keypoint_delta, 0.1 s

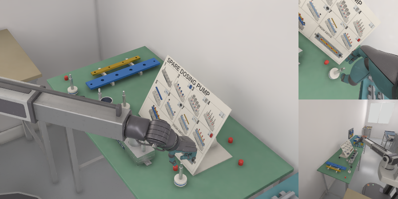R 103 1094 1026, 0 100 0, 82 0 57, 42, tips 15 19 122, 24 76 123, 7 76 123, -9 31 78, -18 32 70. Base. Camera 1220, -1 63 78, 100 1 0

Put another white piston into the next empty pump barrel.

R500505500503500503496500498t500504500i500497500m500496500r500500499l500500501 B500500500
